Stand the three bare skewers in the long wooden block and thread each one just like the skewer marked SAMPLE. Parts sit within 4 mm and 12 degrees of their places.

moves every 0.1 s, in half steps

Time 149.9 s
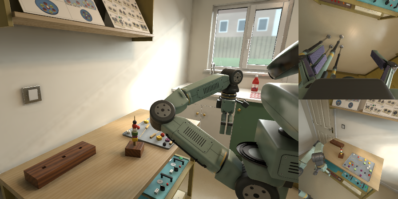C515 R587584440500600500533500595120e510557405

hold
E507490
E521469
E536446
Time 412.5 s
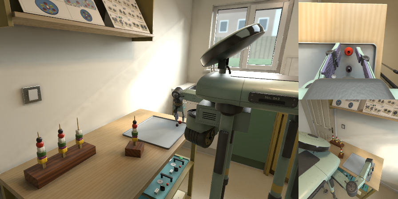C515 R561630584518594530586500450042e621577510

R500530500
R502516499
hold
hold
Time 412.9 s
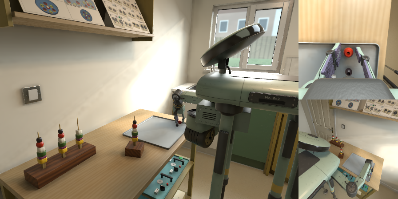C515 R561633583518594530586500450043e622579510

R498498501501500502482
hold
R500500500
hold
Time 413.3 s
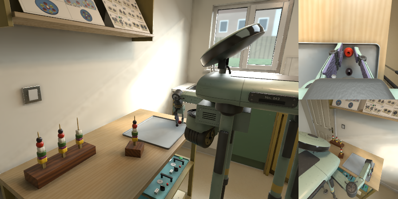C515 R561633584517594530586500450031e622579510

hold
R500500500500500500492
hold
hold
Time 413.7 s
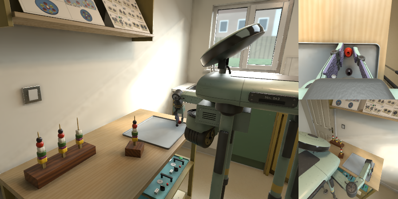C515 R561633584517594530586501450026e622579510

hold
R500476500499498498508
R498450497499494498500e498480497
R484426487500490500500e495470496
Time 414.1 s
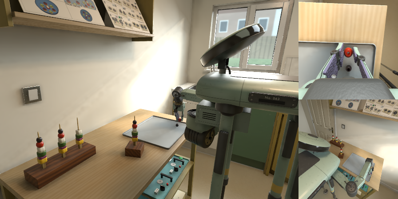C515 R560626583517594530588500452026e621577510

R464420474500484500500e492468499
R440438457500480500500e486472505
R422458442498478501500e480476509
R416472437497476500500
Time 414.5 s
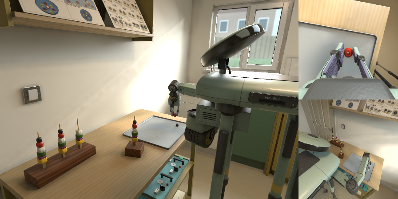C515 R547614573512594533594500466026e619571510

R415474435499476498500
R411474433500476500500
R412474435498476501500
R413476436498476501500
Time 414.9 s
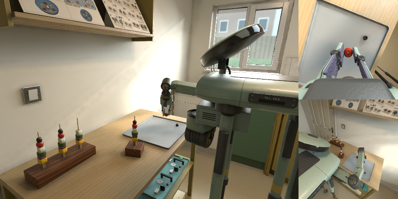C515 R530609561507594534598500481026e612566514

R412474435498474501500
R412474435500476500500
R413474436500476500500
R413474436498476501500
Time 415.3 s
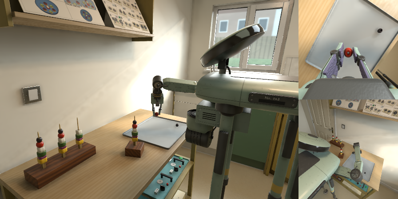C515 R509602545500594535600499502026e600561519

R413474436498476501500
R413474436498476501500
R411474433498474501500
R413474436501476502500
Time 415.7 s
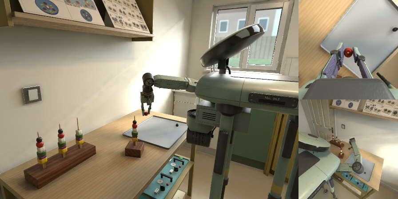C515 R490597531494594534598499520026e584555523

R414474438501476502500
R415474435500476500500e416486510
R414474434498476501500e404508517
R412474435498476501500e400510512
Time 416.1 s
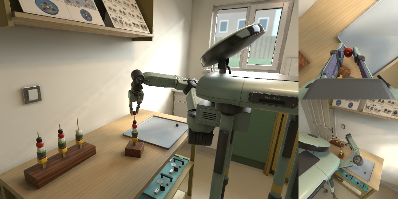C515 R472591517488594532593500536026e565553526

R414476438500476500500e407496497
R412472435501474502500
R415474435501476502500
R412474435501476502500
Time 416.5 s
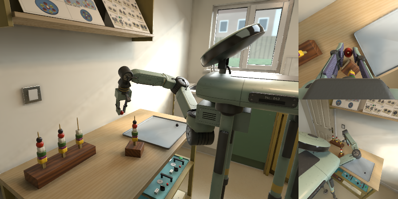C515 R453585503483594529585499553026e545551523

R414474438500476503500
R416474437498474501500e405514477
R415474435500476500500e403518471
R412476435501476502500e411504458
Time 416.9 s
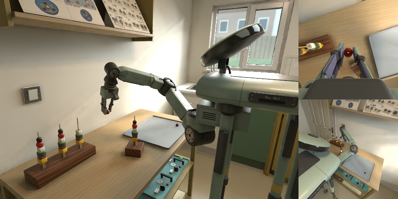C515 R434580489478594525574499567026e525551517

R412474435501476502500e420494449
R415472435500476503500
R413474436500476503500
R414474438501476502500
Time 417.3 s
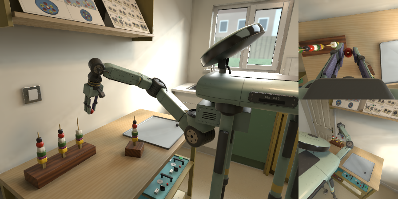C515 R416574475474594521561500579026e508550505

R418474440501476502500
R434480451501480504500
R456488470501488504500
R479492488
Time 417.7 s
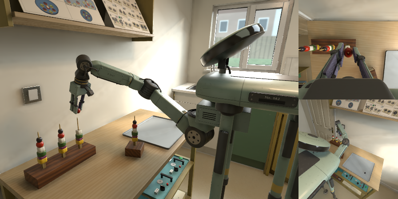C515 R404570466471594517551500586026e497549492

hold
R498500501
hold
hold
hold
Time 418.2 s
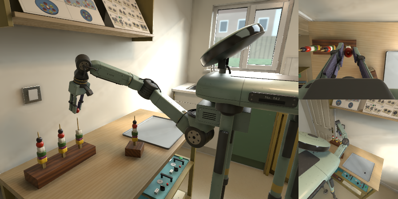C515 R403570466470594518551500586026e496549491

R500518503
R500534503
R500540503
R500534500
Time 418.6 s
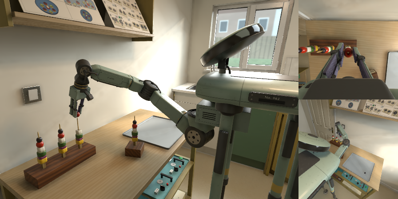C515 R403577466470594518551500586026e496552494

R500536500
R500542500
R500558500
R502566499
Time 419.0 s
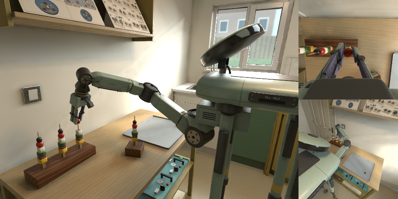C515 R403587466470594518551500586026e497556497

R503558500499498498500
R500540500
R500522500
hold
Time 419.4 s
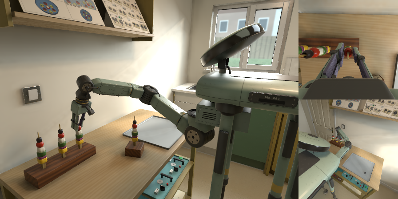C515 R403595466471594517550500586026e497560500

hold
hold
R500500500500500500515
hold
hold
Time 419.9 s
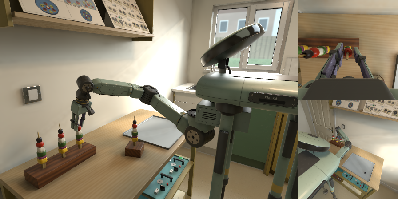C515 R403595466471594517550500586031e497560500

hold
hold
hold
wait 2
R519494489
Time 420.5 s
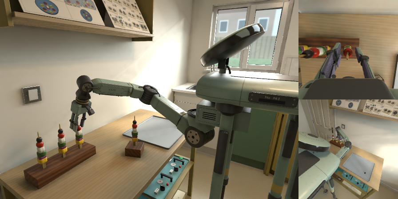C515 R404595466471594517550500586041e497560500

R543490477501502502500
R569486466501504502500
R586486469500506500500
R594488497499506498500e549490539
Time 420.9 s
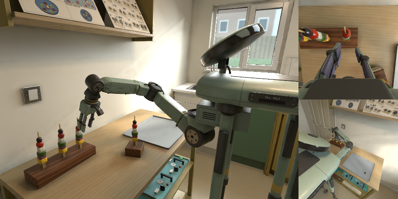C515 R419592460470594518553500585041e503556505

R595496531500508497494e564498553
R591502556499508498500e573504558
R585502568499508498500
R584504573499510498500
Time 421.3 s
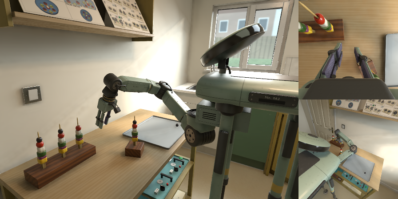C515 R438592472471594520557500582035e519557517

R582504571500510497500
R581504570500510497500
R582504571500510497500
R584506573499510498500
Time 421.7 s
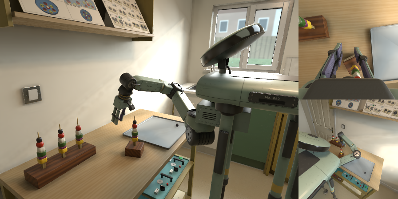C515 R456593487472594522563500578035e538559526

R581504573499508498500
R584504573500508497500
R582504571500510497500e603516510
R584508573500510497500e615504500
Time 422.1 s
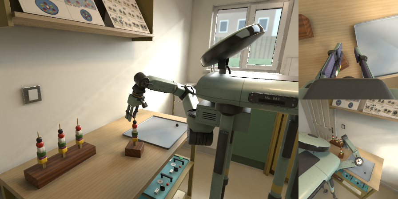C515 R474594502474594524568500573035e560565531

R582508571499510498500e610514496
R581510570499508498500e610512486
R582514571499508498500e615508475
R581514570502510499500
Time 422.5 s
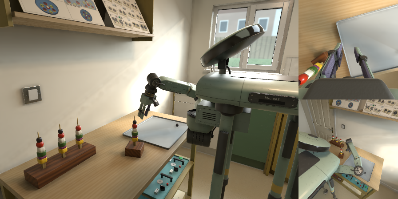C515 R489596515476594524572500570035e585567528

R580516568502510499500e590530475
R580518571500510500500e597514461
R581520570500510500500e591512455
R582522567502508499500e577528460
